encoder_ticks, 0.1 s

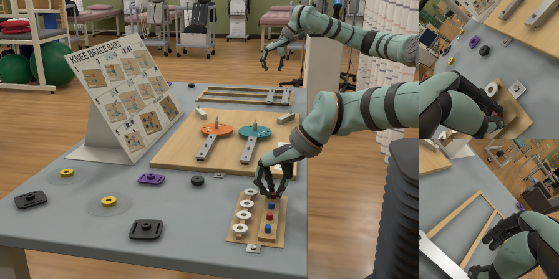R joints 50 83 -11 103 99 -93 57, 581 -392 120, 0 0 -100, 100 -1 0, 34, tips 12 16 104, 18 62 105, 3 63 105. L joints 86 105 -80 125 76 -53 73, 517 356 26, 0 0 -100, -100 0 0, 4, tips 12 -30 105, 20 -44 106, 6 -49 105. Torso joints 118. Base. Camera 481 1092 432, 21 -90 -37, -98 -22 -1
2618,2987,1926,3225,3179,986,2702,34,12,16,104,18,62,105,3,63,105,3024,3238,1135,3473,2908,1444,2881,4,12,-30,105,20,-44,106,6,-49,105,118,0,0,2048

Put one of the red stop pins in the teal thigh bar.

2618,2988,1927,3226,3179,987,2702,34,12,16,104,18,62,105,3,63,105,3040,3251,1148,3477,2949,1424,2863,0,13,-37,103,19,-44,104,5,-47,104,118,0,0,2048
